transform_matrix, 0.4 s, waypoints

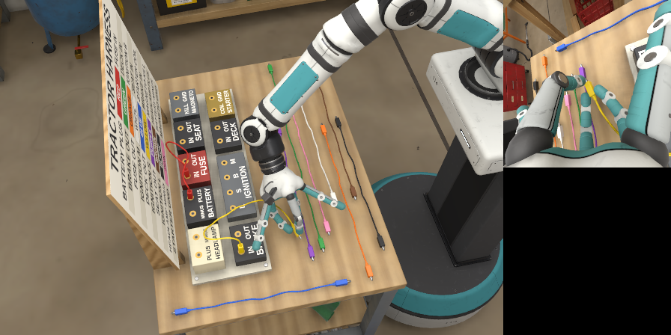R 580 210 59, -19 68 -71, 19 -68 -70, 21, tips 0 -17 147, 112 -36 130, 13 14 147, -13 14 147, -111 -36 131. Base. Camera 731 747 1171, -6 -55 -84, -98 18 -5
matrix: 0.962 0.192 -0.193 0.580 0.272 -0.685 0.676 0.210 -0.002 -0.703 -0.711 0.059; gripper: 0.021; thumb: 0.000 -0.017 0.147; index: 0.112 -0.036 0.130; middle: 0.013 0.014 0.147; ring: -0.013 0.014 0.147; little: -0.111 -0.036 0.131
base: 0.000 0.000 0.000

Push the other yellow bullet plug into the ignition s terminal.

matrix: 0.962 0.192 -0.194 0.580 0.273 -0.685 0.676 0.209 -0.004 -0.703 -0.711 0.069; gripper: 0.023; thumb: 0.000 -0.017 0.146; index: 0.113 -0.036 0.129; middle: 0.009 0.019 0.148; ring: -0.009 0.018 0.148; little: -0.114 -0.037 0.129
